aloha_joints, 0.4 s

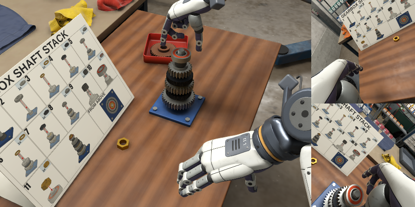R joints 90 47 -72 92 -119 85 -130, 650 -261 961, 0 0 -100, 99 -15 0, 55, tips 15 2 126, 20 94 127, 5 50 103, -10 40 66, -21 39 60. L joints 75 36 -58 115 52 -102 64, 543 121 929, 0 0 -100, -100 0 0, 96, tips 15 12 123, 21 -106 124, 4 -106 125, -13 -107 122, -28 -104 102. Torso joints 547. Base. Camera 600 469 1435, 11 -72 -69, -99 -16 0
[1.317, 0.627, -1.017, 2.014, 0.909, -1.786, 1.108, 1.00, 0.015, 0.012, 0.123, 0.021, -0.106, 0.124, 0.004, -0.106, 0.125, -0.013, -0.107, 0.122, -0.028, -0.104, 0.102, 1.575, 0.820, -1.252, 1.607, -2.071, 1.488, -2.261, 0.58, 0.015, 0.002, 0.126, 0.020, 0.094, 0.127, 0.005, 0.050, 0.103, -0.010, 0.040, 0.066, -0.021, 0.039, 0.060, 0.547, 0.000, 0.000, 0.000]

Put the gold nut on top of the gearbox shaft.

[1.316, 0.627, -1.018, 2.014, 0.909, -1.786, 1.108, 1.00, 0.015, 0.012, 0.123, 0.021, -0.106, 0.124, 0.004, -0.106, 0.125, -0.013, -0.107, 0.122, -0.028, -0.104, 0.102, 1.574, 0.820, -1.253, 1.607, -2.072, 1.487, -2.261, 0.75, 0.015, -0.012, 0.123, 0.016, 0.106, 0.124, 0.006, 0.044, 0.075, -0.010, 0.040, 0.066, -0.021, 0.039, 0.060, 0.547, 0.000, 0.000, 0.000]
